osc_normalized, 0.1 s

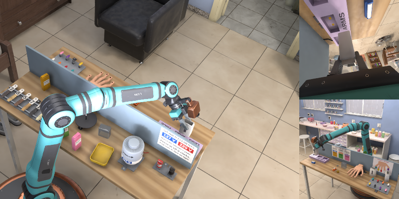R 662 -481 142, 2 -68 -73, 100 3 0, 36. Base. Camera -483 -758 1583, 61 27 -75, 53 -84 13

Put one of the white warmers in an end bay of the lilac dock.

[-0.039, -0.073, -0.030, -0.001, -0.002, -0.013, 0.43, 0.000, 0.000, 0.000]
